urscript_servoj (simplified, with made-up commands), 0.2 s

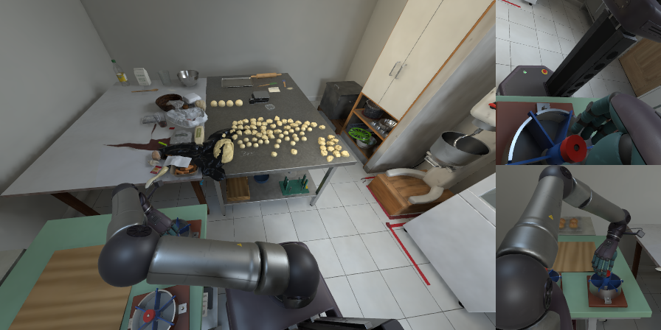R joints -73 69 -45 65 -141 -99 -14, 365 368 105, 0 0 -100, -75 -66 0, 37, tips 15 21 125, 21 72 125, 4 73 125, -13 73 122, -27 75 109. Torso joints 752. Base. Camera 18 134 811, 64 -19 -74, -29 -96 0
servoj([-1.2694, 1.1989, -0.7938, 1.1422, -2.4624, -1.7323, -0.2412])
rq_move(158)
set_thumb([0.015, 0.021, 0.125])
set_index([0.021, 0.072, 0.125])
set_middle([0.004, 0.073, 0.125])
set_ring([-0.013, 0.073, 0.122])
set_little([-0.027, 0.075, 0.109])
set_torso([0.752])
set_base([0.000, 0.000, 0.0000])

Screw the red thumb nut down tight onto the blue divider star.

servoj([-1.3721, 1.2001, -0.8296, 1.1698, -2.6237, -1.6580, -0.5530])
rq_move(185)
set_thumb([0.015, 0.025, 0.124])
set_index([0.021, 0.071, 0.125])
set_middle([0.004, 0.072, 0.125])
set_ring([-0.013, 0.068, 0.122])
set_little([-0.027, 0.070, 0.109])
set_base([0.000, 0.000, 0.0001])
